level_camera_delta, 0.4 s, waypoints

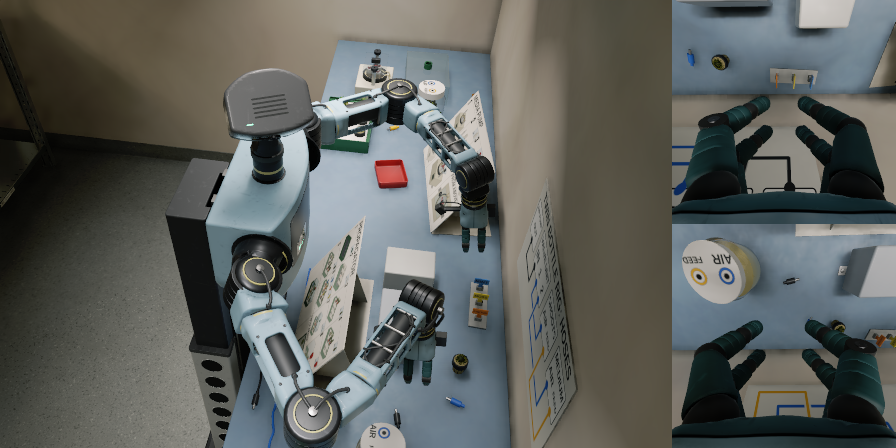R 200 1143 703, 9 100 -2, 16 1 99, 43, tips 19 -29 131, 19 29 131, -19 29 131, -19 -30 131. L 370 1131 1057, 17 99 -3, 16 0 99, 28, tips 19 22 131, 19 -22 131, -19 -21 131, -19 22 131. Base. Camera 1425, 2 71 70, 100 -2 0

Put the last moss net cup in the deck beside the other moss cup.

R563563568500500500499t500500500i500499501m500500500r500500501 L544603514500499499492t500497499i500503500m500503500r500497500 B500500500
